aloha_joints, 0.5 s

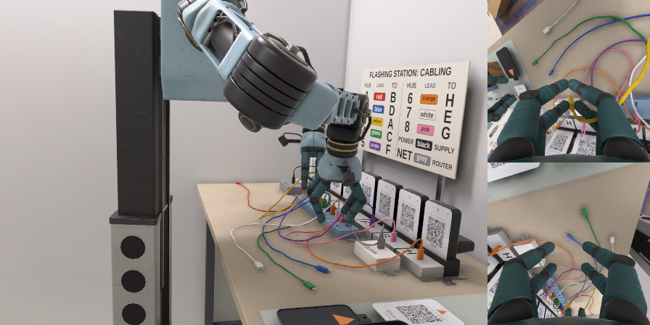R joints 35 63 -65 129 62 -74 -119, 329 -169 157, 0 21 -98, -100 0 0, 39, tips 19 -28 131, 19 27 131, -19 27 131, -19 -27 131. L joints 21 37 -53 125 52 -84 -33, 313 30 170, -4 -40 -92, 12 91 -40, 0, tips 19 6 130, 19 -7 131, -19 -6 130, -19 16 131. Torso joints 841. Base. Camera 139 -998 407, 0 98 -18, 100 1 3
[0.372, 0.640, -0.928, 2.186, 0.914, -1.460, -0.574, 0.00, 0.019, 0.006, 0.130, 0.019, -0.007, 0.131, -0.019, -0.006, 0.130, -0.019, 0.016, 0.131, 0.614, 1.095, -1.130, 2.247, 1.086, -1.300, -2.080, 0.35, 0.019, -0.028, 0.131, 0.019, 0.027, 0.131, -0.019, 0.027, 0.131, -0.019, -0.027, 0.131, 0.841, 0.000, 0.000, 0.000]

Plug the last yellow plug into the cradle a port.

[0.369, 0.646, -0.926, 2.192, 0.915, -1.458, -0.574, 0.01, 0.019, -0.020, 0.113, 0.019, 0.029, 0.101, -0.019, 0.030, 0.102, -0.019, -0.023, 0.105, 0.614, 1.093, -1.132, 2.253, 1.081, -1.303, -2.073, 0.35, 0.019, -0.028, 0.131, 0.019, 0.028, 0.131, -0.019, 0.028, 0.131, -0.019, -0.027, 0.131, 0.841, 0.012, 0.071, 0.195]
